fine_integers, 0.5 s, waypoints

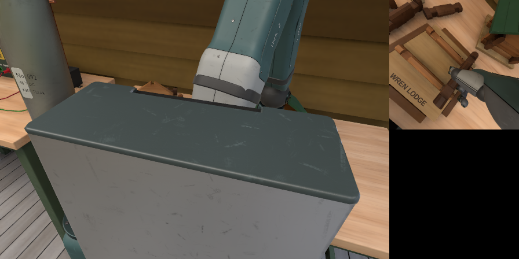R 308 -80 870, -60 2 -80, 80 -2 -60, 0, tips 56 86 79, 23 53 79, 5 34 82. Base. Camera -251 -50 1375, 79 22 -57, 28 -96 2
30808,-7991,87009,-18717,-18187,6103,0,5593,8633,7917,2262,5305,7853,522,3385,8200,0,0,0

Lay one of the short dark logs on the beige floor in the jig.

30792,-7834,85513,-18947,-18000,5996,0,4031,9070,7532,2241,5343,7781,520,3397,8169,0,0,0
